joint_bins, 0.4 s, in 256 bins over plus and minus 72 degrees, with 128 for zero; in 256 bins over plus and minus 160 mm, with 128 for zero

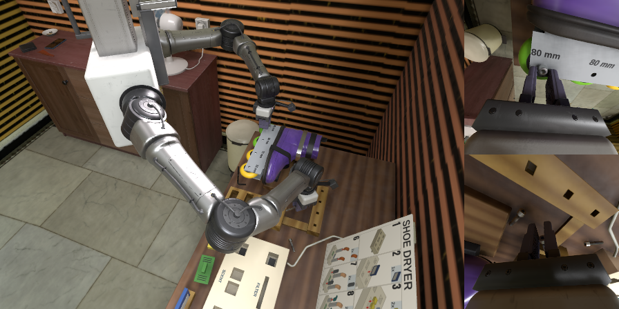R joints 60 64 -77 100 -105 78 30, 482 -398 43, 0 0 -100, 10 -99 0, 12. L joints 88 11 -103 96 87 -77 -130, 471 -33 117, 0 0 -100, -58 -82 0, 19. Torso joints 322. Base. Camera 149 -894 878, 14 68 -72, 97 -23 -3

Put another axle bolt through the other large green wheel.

132 123 130 115 131 131 113 5 127 125 129 116 130 127 119 51 128 128 128 128
